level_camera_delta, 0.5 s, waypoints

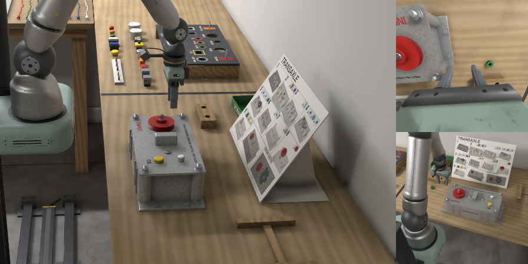R -29 837 1830, 0 100 0, -17 0 99, 45. Camera 957, 3 46 89, 100 -6 0

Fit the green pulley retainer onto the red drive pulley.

R522575614500500500500
